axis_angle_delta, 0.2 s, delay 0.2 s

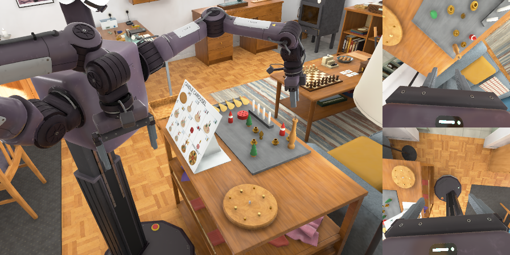R 292 -163 1242, 0 0 -100, -50 -87 0, 110. L 559 519 1068, 17 0 -99, 0 100 0, 44. Base. Camera 690 -514 1651, -43 70 -57, 88 47 -9

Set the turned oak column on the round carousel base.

right position: 0.0 0.0 0.0
left position: -1.0 4.2 -5.4; rotation: 0.04 -1.00 0.01 6.9
base: 0.0 0.0 0.0
